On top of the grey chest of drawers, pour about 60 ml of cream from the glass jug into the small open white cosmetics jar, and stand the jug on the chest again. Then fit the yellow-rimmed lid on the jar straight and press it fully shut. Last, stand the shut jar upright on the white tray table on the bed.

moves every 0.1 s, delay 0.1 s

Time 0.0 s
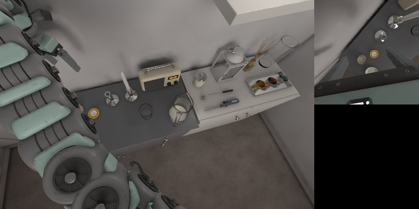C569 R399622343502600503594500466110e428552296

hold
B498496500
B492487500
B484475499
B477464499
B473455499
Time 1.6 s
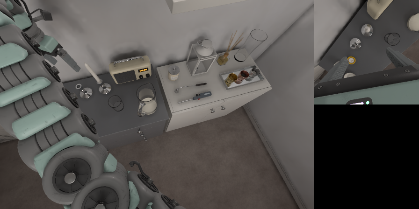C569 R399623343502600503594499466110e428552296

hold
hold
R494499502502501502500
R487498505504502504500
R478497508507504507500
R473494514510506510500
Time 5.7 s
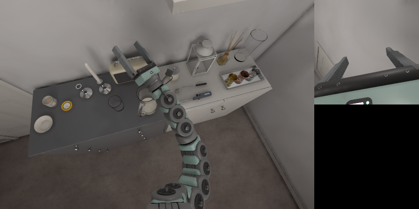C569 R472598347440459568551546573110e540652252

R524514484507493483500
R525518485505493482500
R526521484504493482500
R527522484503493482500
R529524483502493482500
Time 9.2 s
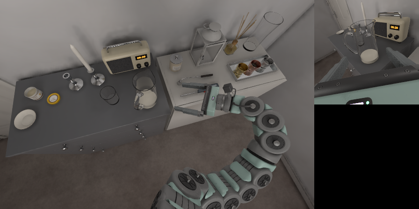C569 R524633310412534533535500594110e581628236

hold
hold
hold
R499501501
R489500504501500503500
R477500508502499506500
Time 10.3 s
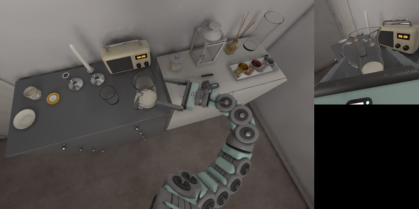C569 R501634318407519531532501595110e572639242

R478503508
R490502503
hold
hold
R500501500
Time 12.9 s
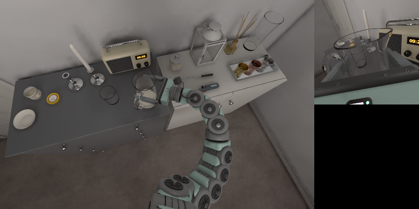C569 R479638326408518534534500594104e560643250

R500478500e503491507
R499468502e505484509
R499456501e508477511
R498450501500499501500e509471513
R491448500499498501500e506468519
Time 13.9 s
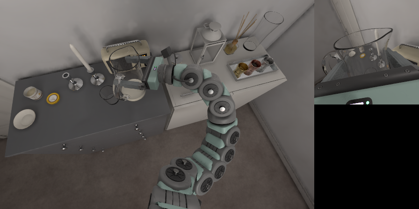C569 R463605324404519522524509597104e559623268

R447499494491490500500
R447499495491490500500
R447498496491491501500
R447498495491492500500
R447498495491491500500
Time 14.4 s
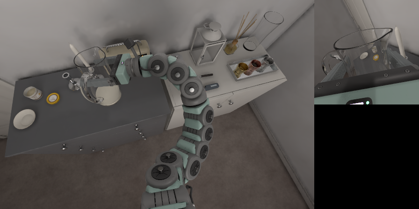C569 R434605321402520501506525597104e539622285

R447497496491491501500
R446497495491492501500
R447499495491494500500
R447500495491497500500
R448501496491500501500
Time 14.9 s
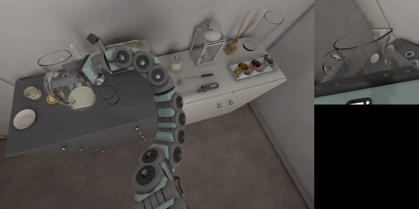C569 R406605318403517483491540591104e512623297

R448502496491504501500
R448503496491507500500
R448504497490510501500
R448505497490512501500
R448507497490513500500
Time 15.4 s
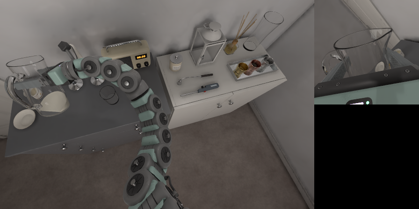C569 R378607317401513491499553585104e491625295

R448506497490513500500
R449505497491513501500
R449505496491513501500
R450508497489512502500
R451510498488511503500
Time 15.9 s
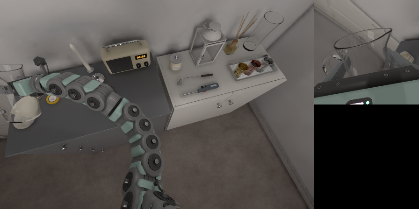C569 R350612315401512511516566573104e471624285

R453515499486509503500
R455520500485508504500e452520481
R459526502483506505500
R463528500482503506500
R467533502481502506500
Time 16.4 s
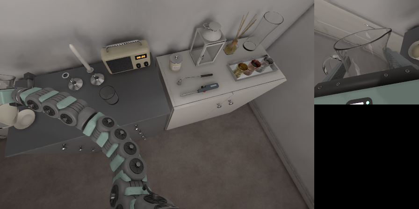C569 R326624314403509521519583552103e447631273

R471534504482501506500
R475526504484501506500
R480520503487500504500
R487512504491500503500
R492506504494500502500
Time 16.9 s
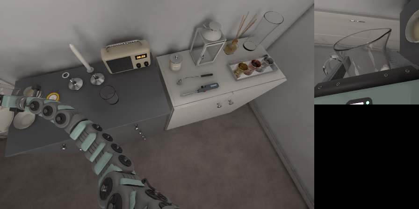C569 R312640313402506520511595529103e431639268

R497501504
hold
hold
hold
hold
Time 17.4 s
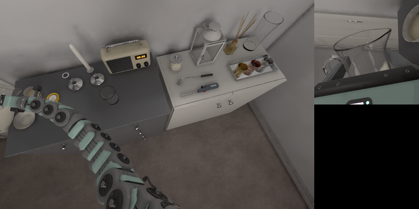C569 R311642314402505520511596527103e428639268

hold
hold
hold
hold
hold
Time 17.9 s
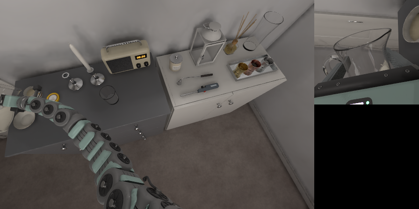C569 R311642314402505520511596527103e429639269

hold
hold
hold
hold
hold
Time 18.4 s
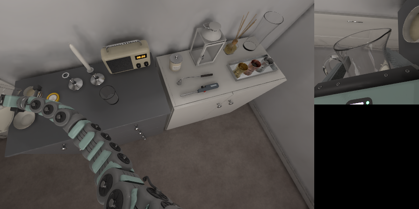C569 R311642314402505520511596527103e429639269

hold
R498499501498501503500
R497500501498501505500
R498501501496500505500
R499501502493499504500
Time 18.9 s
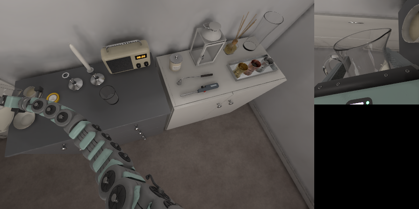C569 R310643314402502521507596526103e428641268

R499502504491500504500
R500501504491500504500
R500499503491500503500
R500498503492500503500
R499497503493500503500
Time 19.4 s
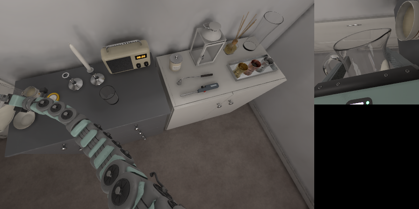C569 R311644316402499521502599514103e429642269

R499498502494500502500
R499497502494500502500
R499497502493500503500
R499496503493500503500
R500496504494500502500
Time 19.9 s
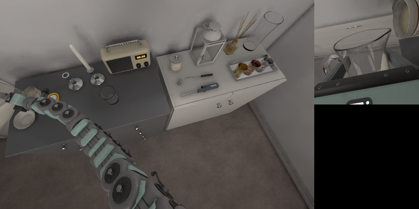C569 R311644317402497521498600506103e429642270

R500496503495499502500
R499497502495500502500
R499497502495500502500
R499497501
hold
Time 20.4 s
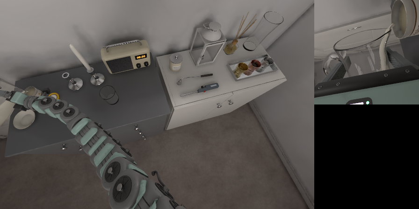C569 R311643318402496521496600500103e429642271

hold
hold
hold
hold
hold
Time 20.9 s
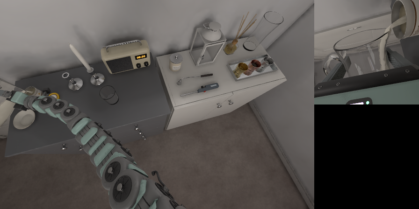C569 R312643318402496521496600500103e429642271

hold
R498497501497500501500
hold
hold
hold
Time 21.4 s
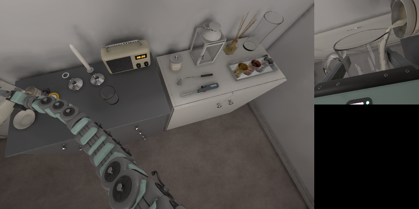C569 R311643318402496521496600499103e429641271

hold
hold
hold
hold
hold
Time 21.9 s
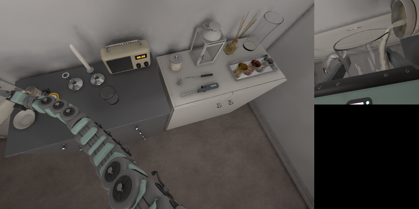C569 R311643318402496521496600499103e429641271

hold
hold
hold
hold
hold
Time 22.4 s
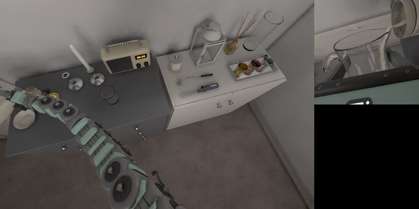C569 R311643318402496521496600499103e429641271

hold
hold
R498497501
R497496501
hold
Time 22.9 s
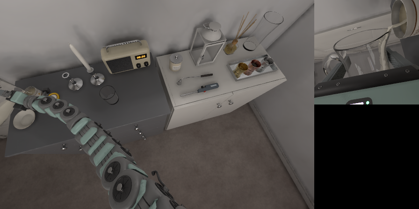C569 R311643318402496521496600499103e429641271

hold
hold
R499498501
hold
hold
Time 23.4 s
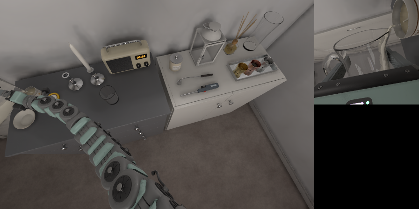C569 R311643318402496521496600499103e428641271

R499498500500500501500
R498499499501500500500
R498500498503500499500
R497499497505500498500
R497499496507500498500
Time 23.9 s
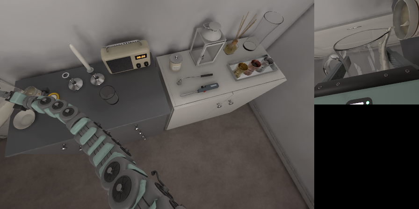C569 R311644317402497521498600504103e428641271

R497498495509500497500
R497494495511500496500
R499488494512500496500
R510476497512500496500
R523467500513500495500
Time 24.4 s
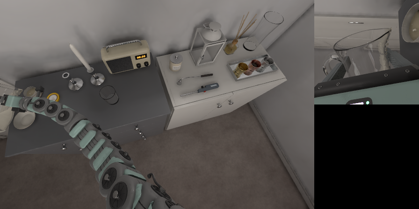C569 R311641315402501520507596527103e428641269

R530462502514501494500e529493508
R532461502514501494500
R534459504514500495500
R536462503513498495500
R540465504513496497500
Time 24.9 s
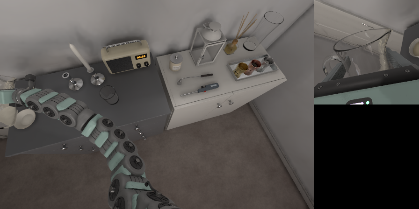C569 R328623314403509521520582553103e443635273

R543471505512494498500
R547479506511492498500
R548480506509491500500
R550485507508489500500
R550487506507488501500e535504522
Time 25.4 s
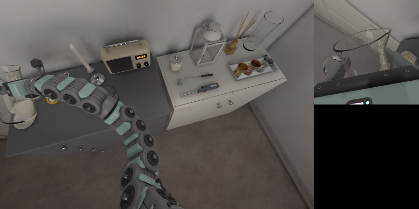C569 R351611315401512511516567573103e465630284

R551488508507488501500e534504519
R552488506507488501500e532501520
R552488506507487501500e531497521
R552489505507488500500e530494520
R552489506507490500500e531492518
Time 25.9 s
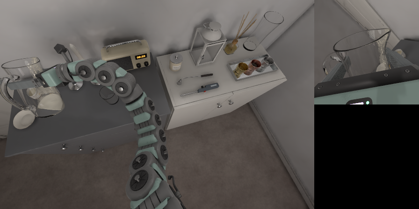C569 R378607317401513490499554584103e484630294

R552490506507492500500e533492515
R553492507507495501500e536495510
R553493507507498500500e540497504
R553495506506502500500e544497497
R552495506506505501500e546499492
